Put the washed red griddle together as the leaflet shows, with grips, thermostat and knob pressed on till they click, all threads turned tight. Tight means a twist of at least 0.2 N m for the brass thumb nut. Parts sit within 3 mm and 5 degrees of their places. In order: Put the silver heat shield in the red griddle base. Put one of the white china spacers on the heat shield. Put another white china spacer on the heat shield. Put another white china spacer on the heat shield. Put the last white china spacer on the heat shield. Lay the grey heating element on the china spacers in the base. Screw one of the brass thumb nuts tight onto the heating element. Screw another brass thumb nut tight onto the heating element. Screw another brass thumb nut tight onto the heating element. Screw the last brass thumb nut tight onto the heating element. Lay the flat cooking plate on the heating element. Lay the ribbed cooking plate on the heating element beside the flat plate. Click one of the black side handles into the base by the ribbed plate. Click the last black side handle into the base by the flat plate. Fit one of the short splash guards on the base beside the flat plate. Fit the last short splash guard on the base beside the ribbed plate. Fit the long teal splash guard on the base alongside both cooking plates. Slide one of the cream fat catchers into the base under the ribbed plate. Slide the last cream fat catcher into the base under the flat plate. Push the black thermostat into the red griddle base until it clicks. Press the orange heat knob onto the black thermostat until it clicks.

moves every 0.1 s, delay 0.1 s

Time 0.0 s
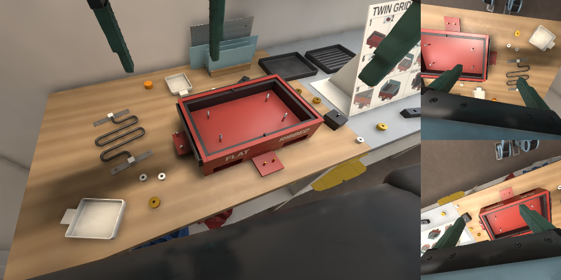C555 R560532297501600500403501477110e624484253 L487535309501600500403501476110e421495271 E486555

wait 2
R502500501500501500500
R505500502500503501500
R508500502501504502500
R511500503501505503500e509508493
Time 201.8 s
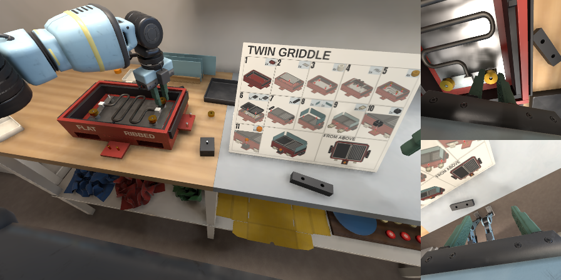C550 R599564291500600500591500458080e640528229 L458593370500600501564499577025e412535308 E510550

L501500500499555501500e501501500
L501500500500555501500
L501500500500547500510e499501500
L501500500500509500508
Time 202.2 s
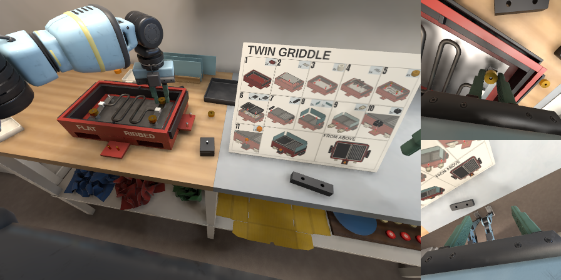C550 R599564291500600500591500458080e640528229 L458593370500600501600500505025e412535308 E510550

L501499500500468500500
L500499500500449500500e501495499
L499501500500445499500
L499500500501444499500
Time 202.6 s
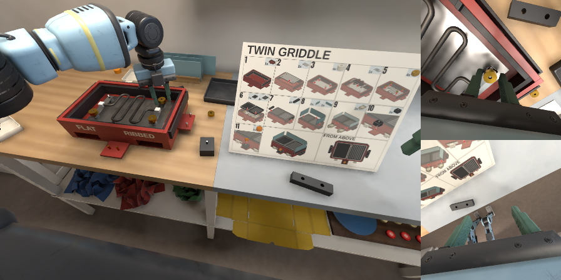C550 R599564291500600500591500458080e640529229 L458593370500600501587500549033e412535308 E510550

L500501500500445500500e500499499
L500499500500445499500
L500499500500445499500e500498500
L500500500500445500500
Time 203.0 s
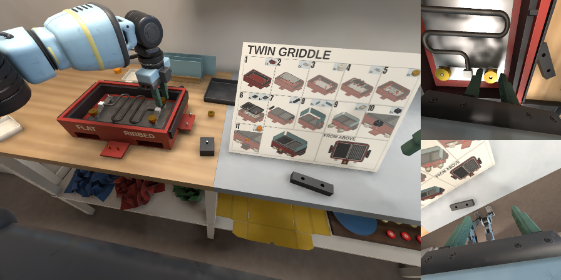C550 R599564291500600500591500458080e640528229 L458592370500600501522499598033e412534308 E510550

L500501500500445500500e502495500
L500500500501445499500
L500499500501445499500
L500500500500445499500
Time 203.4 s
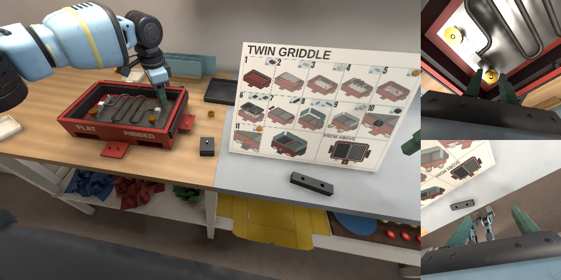C550 R599564291500600500591500458080e640528229 L458592370500600501443499582033e412532308 E510550

L500500500500445499500e502497501
L500500500500445500500
L500500501501444500500e501495499
L500501500501444499500
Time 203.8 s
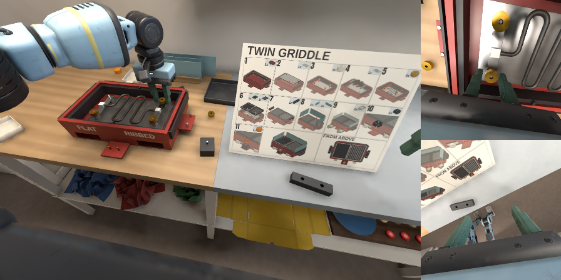C550 R599565291500600500591500458080e640528229 L458593370499600501401499512033e412532308 E510550

L500500500500445499500
L500500500500446499500e502495500
L500500500500446499500
L500499500501445499500
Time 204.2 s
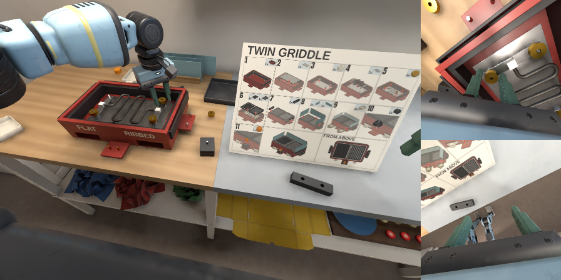C550 R599564291500600500591500458080e640528229 L458593370500600501424500435033e413530308 E510550

L500500500501444499500
L500500500500445499500e501495500
L500500500500453500488
L500500500500491500500
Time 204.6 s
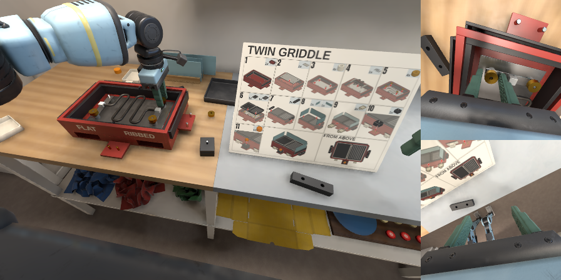C550 R599564291500600500591500458080e640528229 L458593370500600501487501401033e413529308 E510550

L500500500500533500500
L500500500500552501493e499501500
L500500500500555501500
L500500501499555501500
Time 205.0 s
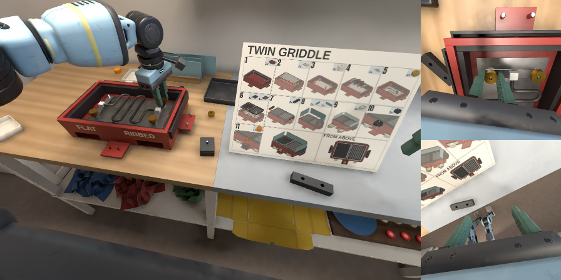C550 R599564291500600500591500458080e640528229 L458593370499600501453501412025e413530308 E510550

L500500501499555501500e500504500
L500500501500555500500
L500500501500555500500e500501501
L500500501500555501500
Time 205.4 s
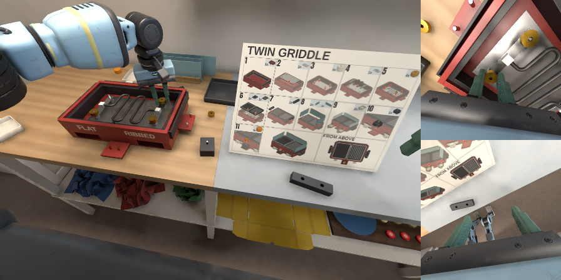C550 R599564291500600500591500458080e640528229 L458593370500600501403500477024e412532308 E510550

L501500501500555501500
L501500501500555501500e500502500
L501499501500555501500
L501499501500554501500
